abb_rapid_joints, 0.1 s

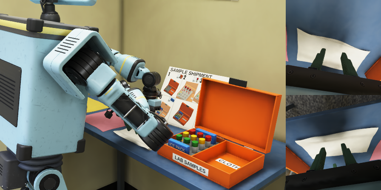R joints 47 26 -68 125 26 -104 72, 350 -80 60, 36 1 -93, -7 100 -2, 42. L joints 94 -4 -111 64 102 -72 -109, 446 -61 61, -13 -2 -99, 9 -100 0, 42. Torso joints 510. Base. Camera -541 -1171 636, 63 73 -28, 76 -65 2
T_ROB_R: MoveAbsJ [47.3,26.1,-68.5,124.6,26.0,-104.2,71.5], vmax, fine, tool0;
T_ROB_R: g_MoveTo 41.8;
T_ROB_L: MoveAbsJ [94.3,-4.3,-110.7,63.8,102.4,-71.7,-109.3], vmax, fine, tool0;
T_ROB_L: g_MoveTo 42.5;
Set_torso [510.2];
Set_base [0.0,0.0,0.0];

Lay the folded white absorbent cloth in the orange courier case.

T_ROB_R: MoveAbsJ [47.0,24.0,-67.2,122.6,26.9,-105.9,73.7], vmax, fine, tool0;
T_ROB_L: MoveAbsJ [93.3,-6.4,-110.2,59.8,103.0,-74.0,-114.8], vmax, fine, tool0;
Set_base [0.1,-0.2,0.0];
